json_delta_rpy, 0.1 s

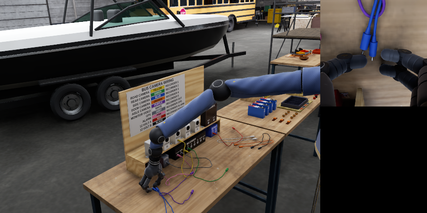R 992 -129 5, 16 -2 -99, 55 83 7, 22, tips 0 -23 159, 15 22 160, -15 21 160. Base. Camera 553 1134 1012, 26 -90 -35, -97 -26 -5

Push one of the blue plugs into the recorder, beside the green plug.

{"arm": {"position": {"x": -5.5, "y": 3.9, "z": 0.2}, "grip": 0.15}}
